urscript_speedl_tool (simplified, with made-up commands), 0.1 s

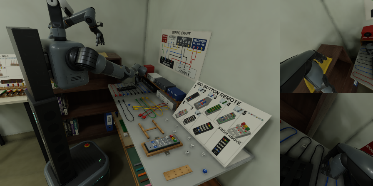R 1 538 1307, -4 100 7, -24 -8 97, 2, tips 16 32 124, 24 57 125, 6 44 73, -13 40 64. L -343 145 1224, 0 100 0, -15 0 -99, 96, tips 17 13 122, 29 -106 123, 6 -107 125, -18 -107 121. Camera 555, 3 44 90, 100 -6 0

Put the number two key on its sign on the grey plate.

right: speedl(in_tool([0.002, 0.003, -0.044, 0.00, 0.00, 0.00]), a=5)
right: rq_move(255)
right: set_thumb([0.000, 0.000, 0.000])
right: set_index([0.000, 0.000, 0.000])
right: set_middle([0.000, 0.000, 0.000])
right: set_ring([0.000, 0.000, 0.000])
left: speedl(in_tool([0.000, 0.000, 0.000, 0.00, 0.00, 0.00]), a=5)
left: rq_move(0)
left: set_thumb([0.000, 0.000, 0.000])
left: set_index([0.000, 0.000, 0.000])
left: set_middle([0.000, 0.000, 0.000])
left: set_ring([0.000, 0.000, 0.000])
